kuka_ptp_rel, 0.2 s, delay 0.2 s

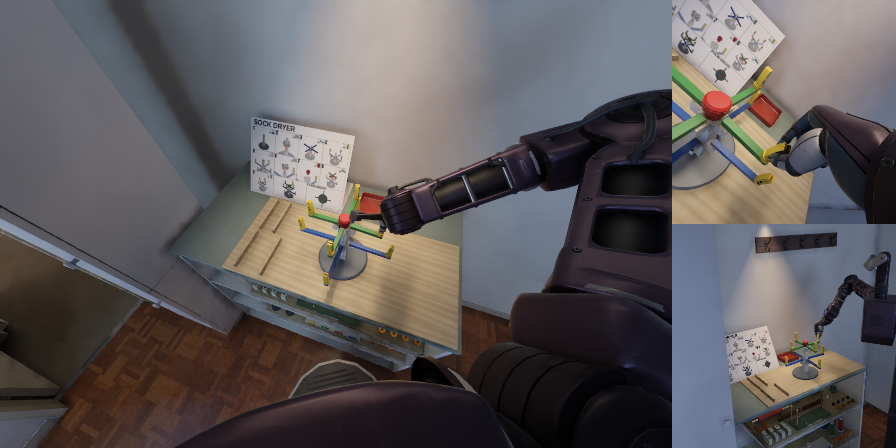R joints 111 50 -136 135 41 -76 124, 429 -199 254, 2 2 -100, 90 -44 1, 1, tips 13 29 104, 14 49 105, 5 37 56, -8 33 51, -18 34 46. Torso joints 901. Base. Camera 123 -18 713, 59 -12 -80, -20 -98 0

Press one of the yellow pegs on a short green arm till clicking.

PTP_REL {A1 1.52, A2 -2.26, A3 -1.50, A4 -0.50, A5 2.62, A6 -0.12, A7 4.03}
GRIP(0.4)
SET_middle({middle_x 0.0, middle_y 0.1, middle_z -1.2})
SET_ring({ring_x 0.1, ring_y -0.1, ring_z -1.1})
SET_torso({t1 -1.1})
